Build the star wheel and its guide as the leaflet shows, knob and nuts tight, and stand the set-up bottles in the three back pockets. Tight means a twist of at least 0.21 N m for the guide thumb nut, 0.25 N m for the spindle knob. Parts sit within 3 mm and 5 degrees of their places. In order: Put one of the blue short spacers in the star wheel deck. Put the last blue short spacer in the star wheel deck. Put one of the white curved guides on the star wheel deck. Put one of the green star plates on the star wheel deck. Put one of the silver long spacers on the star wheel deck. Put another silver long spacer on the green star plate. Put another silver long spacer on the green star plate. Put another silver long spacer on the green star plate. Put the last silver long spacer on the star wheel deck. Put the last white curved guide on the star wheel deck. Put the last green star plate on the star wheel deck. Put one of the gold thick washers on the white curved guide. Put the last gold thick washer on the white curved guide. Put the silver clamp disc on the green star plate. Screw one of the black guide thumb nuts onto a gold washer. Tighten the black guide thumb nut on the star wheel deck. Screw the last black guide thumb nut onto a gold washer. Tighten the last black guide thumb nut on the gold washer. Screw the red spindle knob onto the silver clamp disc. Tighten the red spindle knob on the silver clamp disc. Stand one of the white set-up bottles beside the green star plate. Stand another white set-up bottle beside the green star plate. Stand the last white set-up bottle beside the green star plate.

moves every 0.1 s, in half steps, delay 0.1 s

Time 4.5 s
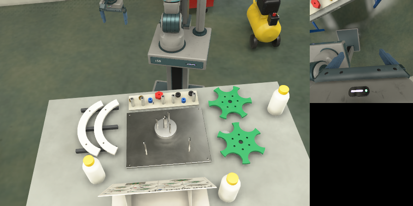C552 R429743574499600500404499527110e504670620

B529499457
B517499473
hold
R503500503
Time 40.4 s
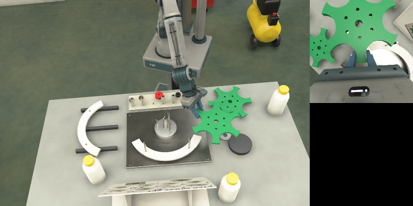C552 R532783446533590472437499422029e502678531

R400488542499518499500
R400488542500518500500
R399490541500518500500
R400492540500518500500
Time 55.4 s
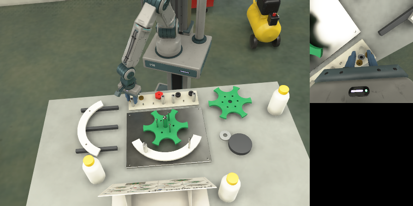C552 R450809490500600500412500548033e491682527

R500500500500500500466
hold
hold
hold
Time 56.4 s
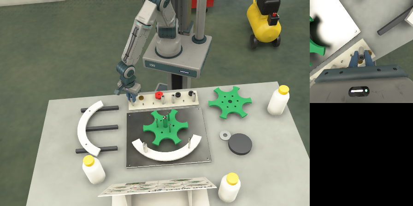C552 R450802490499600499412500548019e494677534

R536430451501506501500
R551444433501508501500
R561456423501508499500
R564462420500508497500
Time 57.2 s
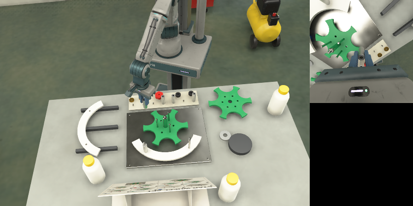C552 R473780461499600500418499557019e508679530

R551482436497506500500
R535490453499504501500
R518500476500502500500
R507508490
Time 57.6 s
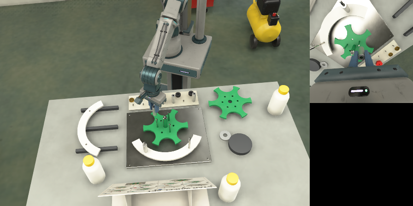C552 R483777450499600500420499560019e511682526

hold
R499502501
hold
hold
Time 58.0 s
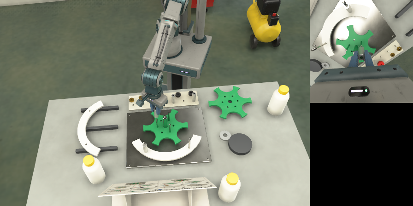C552 R484778448499600500420499561019e511683524

hold
R500518500
R500534500
R500536500
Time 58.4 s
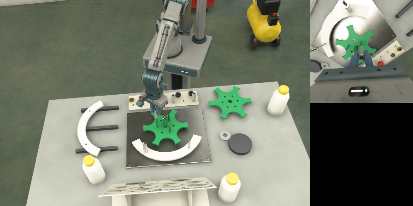C552 R484780448499600500420499561019e511684524

R499526501
R499526501
R500538500
R500554500
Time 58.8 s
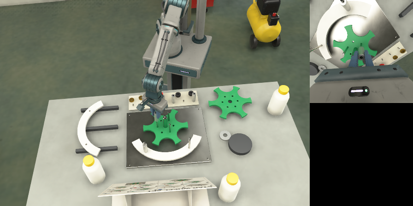C552 R483787448499600500420500561019e511686521

R500564500
R500554500
R500536500
R501522501
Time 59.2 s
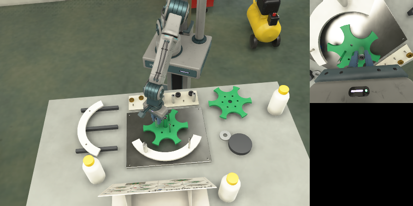C552 R484800448499600500420499560019e511691516

R500512503
R500506500
hold
hold
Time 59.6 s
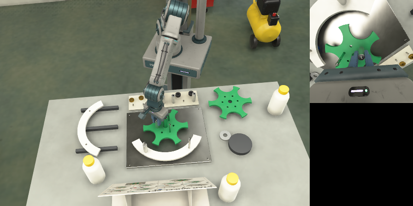C552 R484801448499600500420500561019e511691515

R500500500500500500515
R500500500500500500511
hold
hold
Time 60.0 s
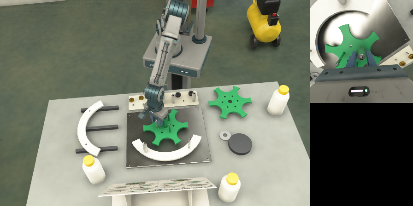C552 R484801448499600500420499561030e511691515

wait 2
R500476500
R500448500
R499424501
R500420508500498500504e505468538
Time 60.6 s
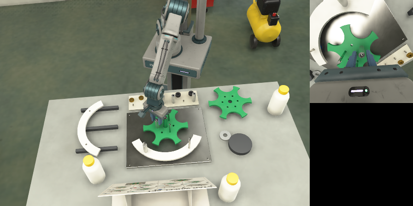C552 R484794448499600500420500561030e511687519

R506440534500490500500e505464549
R512472562500480500500e499460558
R515502582500472500500e495460559
R517522589500470500500e495464557
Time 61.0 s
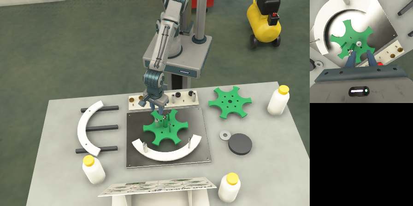C552 R485784455499600499416500555034e511681528

R518534593501470499500
R517538592501470499500
R515540590500472500500
R517540586500472500500
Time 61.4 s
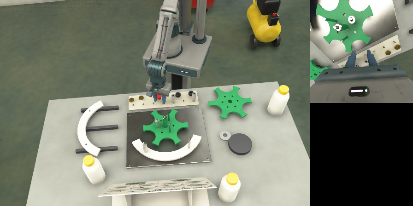C552 R489791477500600499405500532034e509673541

R514534572501476501500
R509528554501482501500
R506522531501490499500
R502514516501496499500
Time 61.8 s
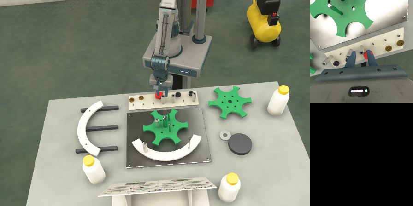C552 R492798491499600499401499516034e508672545

hold
R501502501
hold
hold
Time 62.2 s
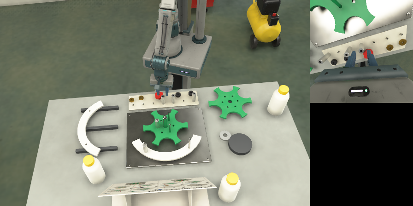C552 R492800492500600500401500516034e508672545

hold
R500520500
R500542500
R499546499
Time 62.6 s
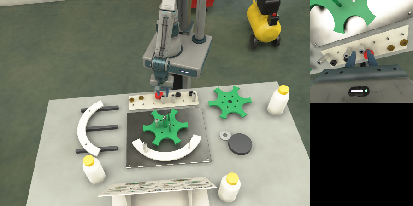C552 R492804492500600500401500516034e508674541

R500534500
R500522503
R500514500
hold
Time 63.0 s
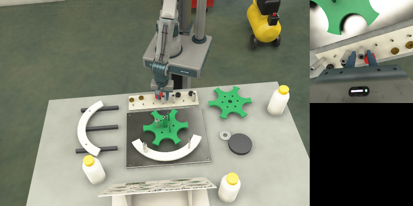C552 R492809492500600500401500516034e508676536

hold
R499500501500500500466
hold
R500500500
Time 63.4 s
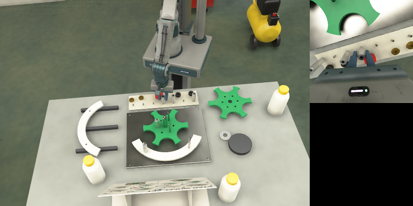C552 R492810492500600500401500515019e508676535

hold
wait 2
R500472500
R499442499
R501418493
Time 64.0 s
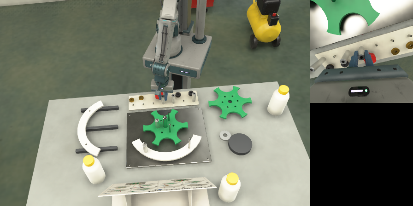C552 R492808492500600500401500516019e508675537

R504412482
R508418455500498500500
R513432429
R516444412500498500500
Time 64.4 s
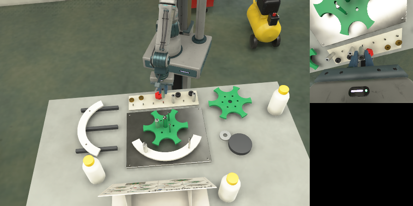C552 R493790487500600499401500515019e507670549

R518452406500498500500e521518459
R517458408
R517464413500498500500
R512480433
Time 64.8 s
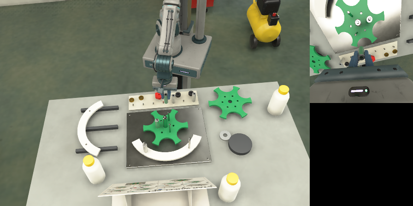C552 R497778466500600500401500514019e512675539

R506494456
R503504480
R500508494
R500508500
